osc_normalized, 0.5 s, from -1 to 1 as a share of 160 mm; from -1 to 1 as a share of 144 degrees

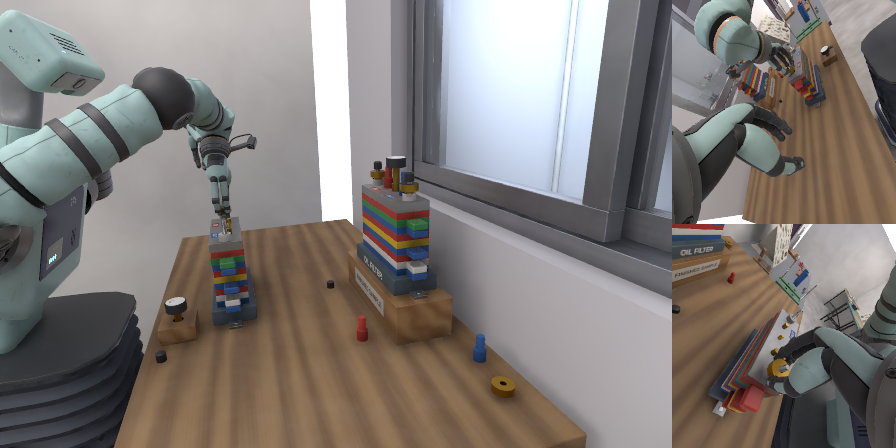R 422 70 981, 1 0 -100, -15 -99 0, 21, tips 13 22 104, 20 55 106, 5 56 105. L 372 339 1041, 0 0 -100, -50 87 0, 34, tips 13 -16 104, 20 -62 105, 5 -63 105. Base. Camera 450 -800 1180, 23 93 -28, 97 -25 -5

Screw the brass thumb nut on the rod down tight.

[-0.004, -0.001, 0.000, -0.001, -0.001, 0.087, 0.32, -0.002, -0.119, 0.027, 0.010, 0.068, 0.013, 0.001, 0.075, 0.019, -0.001, 0.002, 0.000, 0.000, 0.000, 0.000, 0.14, 0.000, 0.000, 0.000, 0.000, 0.000, 0.000, 0.000, 0.000, 0.000, 0.000, 0.000, 0.000]
